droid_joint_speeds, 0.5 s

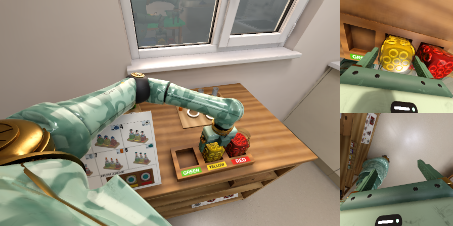R joints 57 89 -58 117 117 -102 60, 358 -444 169, 0 0 -100, 0 -100 0, 110. L joints 80 23 -92 92 105 -99 150, 468 76 85, 1 0 -100, 75 -66 1, 94. Torso joints 358. Base. Head 36 45. Camera 125 48 577, 57 42 -71, 59 -81 0

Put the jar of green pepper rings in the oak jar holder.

[0.00, 0.00, 0.00, 0.00, 0.00, 0.00, 0.00, 0.00, 0.20, 0.03, 0.01, 0.10, 0.24, -0.12, 0.11, 0.15, 0.000, 0.000, 0.000, 0.000, 0.00, 0.00]
